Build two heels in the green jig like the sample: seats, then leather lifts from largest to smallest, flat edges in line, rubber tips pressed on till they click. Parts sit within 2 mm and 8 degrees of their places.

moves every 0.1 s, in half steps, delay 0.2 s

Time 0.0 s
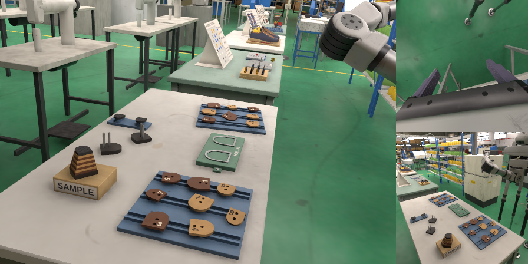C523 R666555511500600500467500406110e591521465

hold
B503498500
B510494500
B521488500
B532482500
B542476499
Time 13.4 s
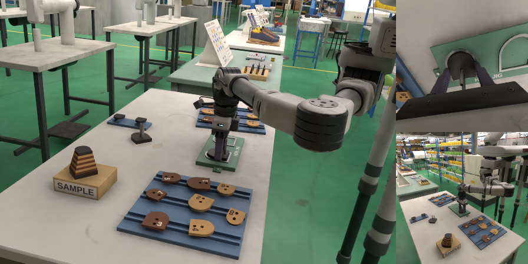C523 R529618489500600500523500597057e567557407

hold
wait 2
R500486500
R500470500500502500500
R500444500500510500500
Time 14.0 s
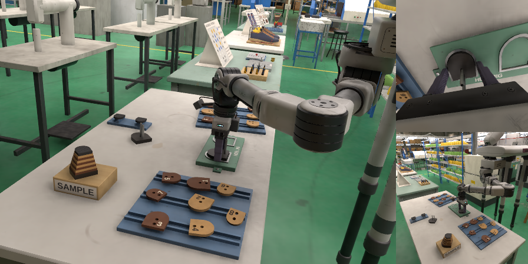C523 R529618489500600500523500597067e567556407

R492424502500520500503
R461430516500528500500
R428450530500532500500e447482541
R404476540500534500500e431496558
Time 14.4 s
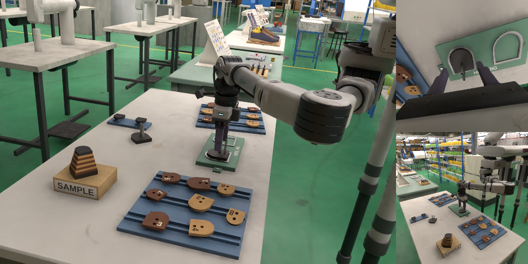C523 R527605489500600500532500595067e565549408

R397492544500532500500
R395498545500530500500
R392500544501530502500
R390500545501530502500
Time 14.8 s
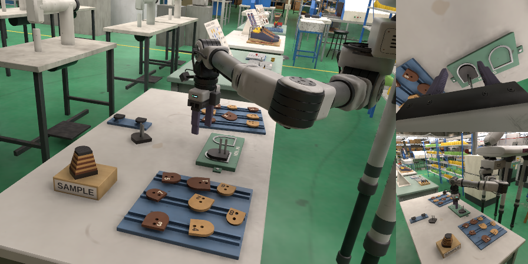C523 R508601498501600500553500585070e551549421

R392502544501532502500
R393502546501532502500
R394502543501530502500
R399506540501528502500
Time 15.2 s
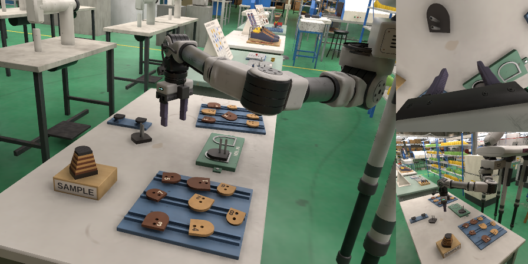C523 R489600506501600500568499573070e542549432

R413510536499524503500
R440520524499516503500
R468524512499508503500
R487518502
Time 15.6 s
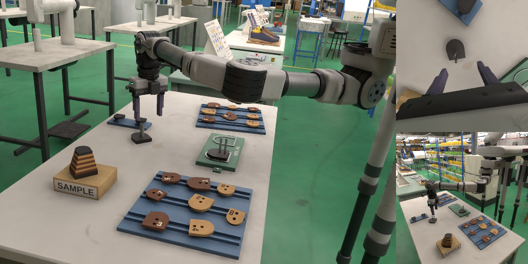C523 R467601515501600500582499557070e532549453

hold
R500500500501500502500
hold
R500502500
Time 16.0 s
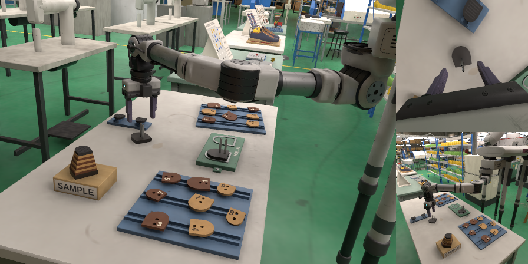C523 R465604516501600500584500555070e531550454

R500510500
R500522500
R500542500
R500558500
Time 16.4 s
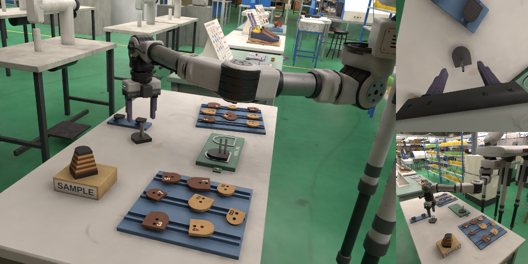C523 R465605516500600500584500555070e531551454

R500562500
R500552500
R500538500
R500524500
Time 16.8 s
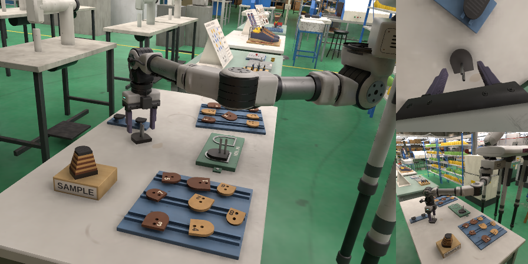C523 R465616516500600500584500555070e531557454

R500512500
R500504500
hold
R500500500500500500478
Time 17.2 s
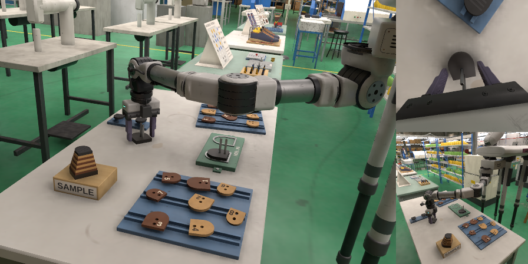C523 R465621516500600500584500555070e531558454

hold
hold
hold
hold
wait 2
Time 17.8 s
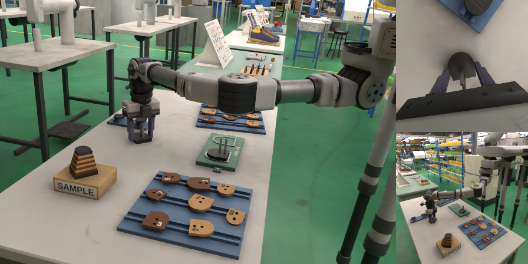C523 R465621516500600500584500555057e531558454

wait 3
R500488500
R502476499500498500500
R509456500500490500500
R523444502500482500500
R555454501500476500500e512484462
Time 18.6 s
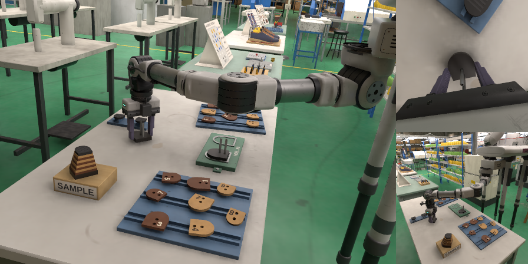C523 R465619516500600500583500555057e531557453

R586478501499470498500e522498446
R603494504499468498500
R607498503499470498500
R609498503501470497500
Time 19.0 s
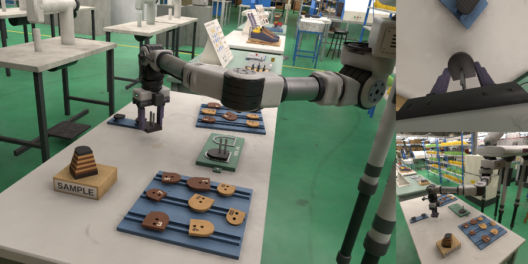C523 R475610516499600500573500568057e534554446

R609500503501470497500
R608500505499470498500
R608500505499470498500
R608500505499470498500e517506471
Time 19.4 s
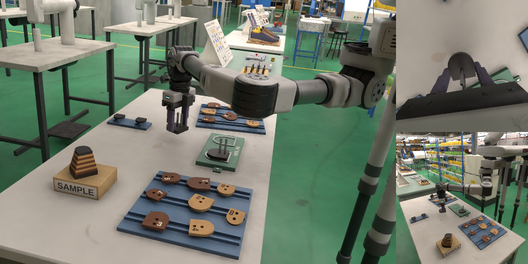C523 R500610517500600500555500584057e540553434

R607500503501470497500
R605500503501472497500
R597502504499474498500
R573510503499480498500
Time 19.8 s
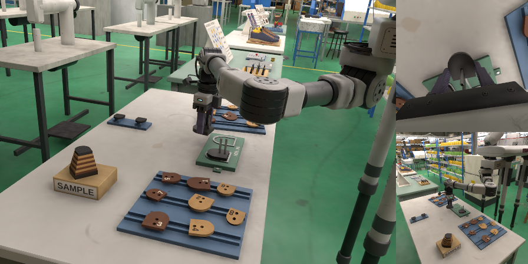C523 R522610518500600500536500593057e544554429

R548520502500486500500
R523522502
R510520502
R501512502
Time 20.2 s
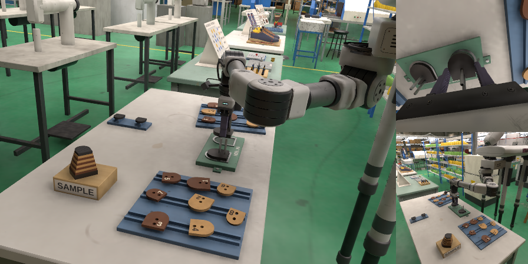C523 R534612518500600500524500597057e545554428

R500508500
hold
hold
hold
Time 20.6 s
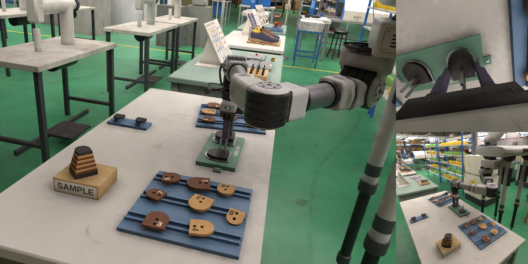C523 R536615518500600500524500597057e545556428

hold
R500502500
R500506500
R500510500
R498510501
R500510500
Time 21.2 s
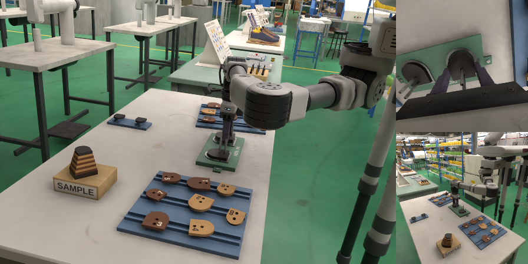C523 R536616518500600500524500597057e545556428

R500508500
hold
hold
R500500500500498500510
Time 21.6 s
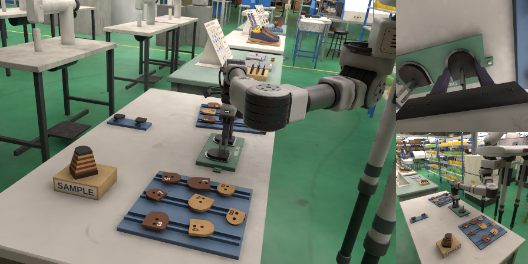C523 R536618518500600500524500597057e545557428

R500502500
hold
hold
hold
hold
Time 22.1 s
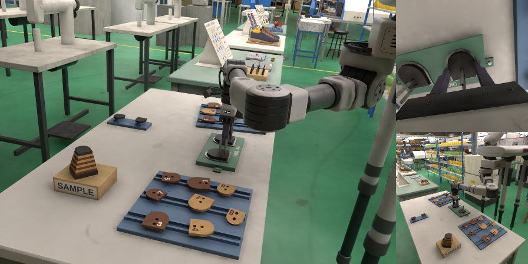C523 R536618518499600500523500597057e545557428

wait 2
R500488500
R500472500500502500500
R500448500500512500500
R498430505500524500500
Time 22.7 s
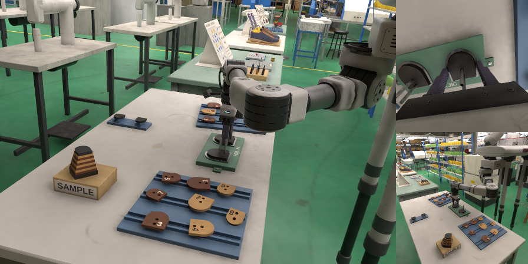C523 R536616518500600500523500597067e545556428

R497430533500538500500e477472534
R495444565500546500500e458482567
R494470593499548498500
R490490604500544500500
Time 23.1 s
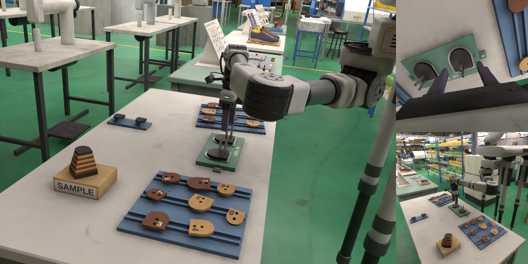C523 R535605521499600500538500593067e543551430

R491502610500542500500
R491506610500540500500
R493508609500540500500
R492510607503542501500
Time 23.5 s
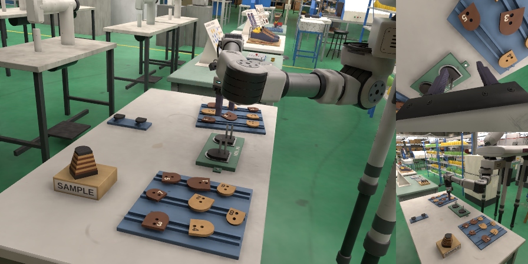C523 R534601541500600500565500576067e532549450

R490510608503542501500
R490510608501542502500
R490510608501540502500
R490510608503540501500
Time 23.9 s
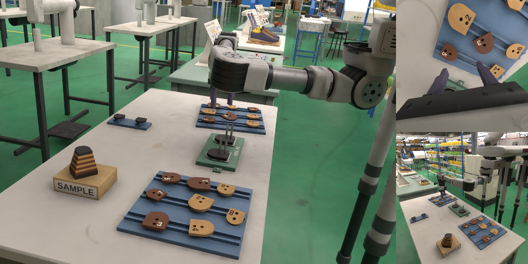C523 R532603566501600500586500550067e527549479

R490512608503542501500
R489512607501542502500
R491516597501536502500
R493520582503530501500
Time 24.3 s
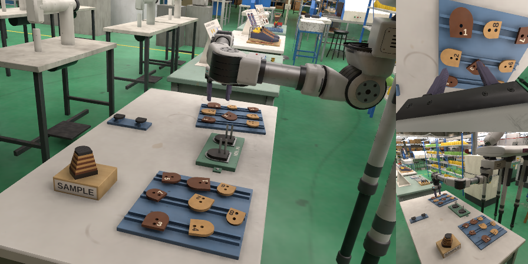C523 R530605588500600500597500523067e529550501

R494524555503520501500
R496524527500510500500
R496518506
hold
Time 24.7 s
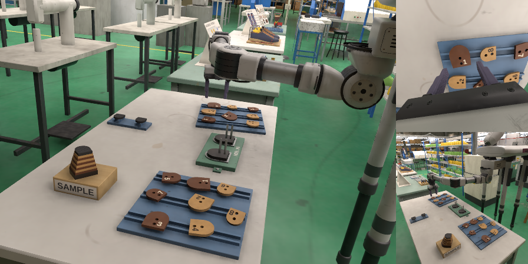C523 R529609603500600500600500504067e532552513

R497500499503500501500
hold
hold
R500508500
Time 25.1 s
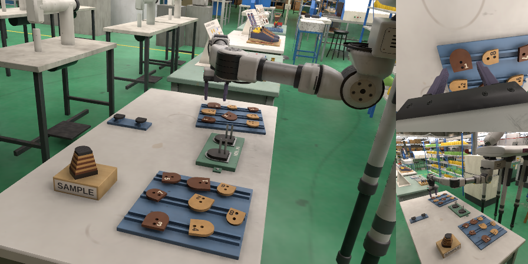C523 R529610603500600500600500503067e532553512

R500516500
R500524500
R500528500
R500528500
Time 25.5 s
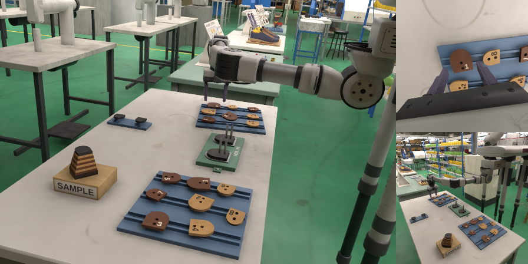C523 R529612604500600501600500503067e532554512

R500520500
R500510500
hold
hold
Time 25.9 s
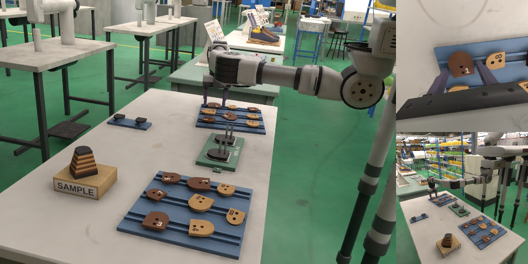C523 R529617604500600501600500503067e532556512

R499500498498500501479
hold
hold
hold
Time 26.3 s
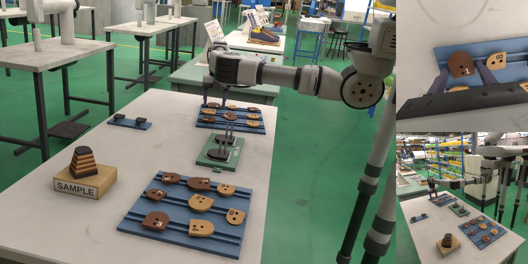C523 R529618603500600500600500503067e532556513

hold
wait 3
R500488500e500502500
R500474500500496500500
R501454488500484500500
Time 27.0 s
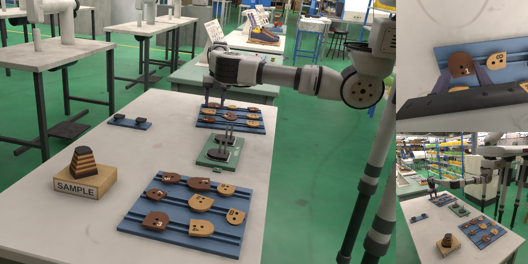C523 R529617603500600500600500503054e532556513

R502442470500472500500
R507450438500462500500
R509470408499456498500
R510484392499454498500
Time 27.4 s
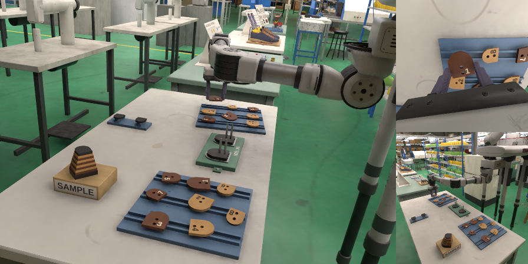C523 R529607597499600500598501521054e530552506

R511488389499456498500
R511488389499456498500
R511488389499456498500
R511488389497454499500e505498392
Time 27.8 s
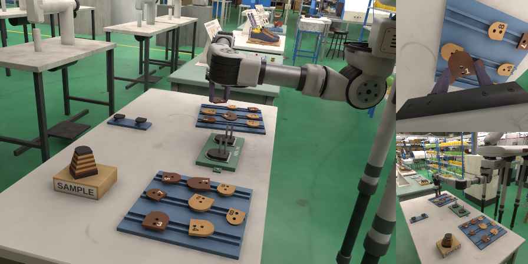C523 R531604578500600501588500547054e527550490

R512488391497454499500e512502391
R512490391499456498500
R511490389499456498500
R511488389499456498500
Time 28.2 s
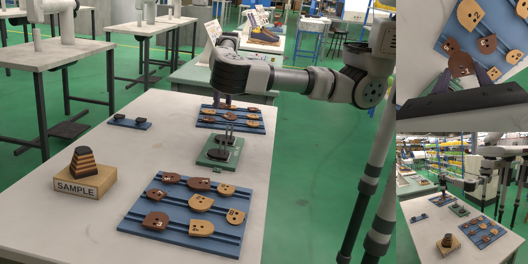C523 R534601553500600501566500575054e529549462

R511488389497456499500
R512488391497456499500
R511492398500458500500
R507502422500468500500
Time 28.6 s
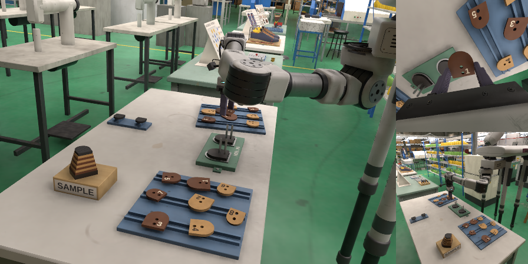C523 R535599533500600500543500590054e535548445

R506516450499480498500
R502520477497490499500
R500518491e504514494
R499512498
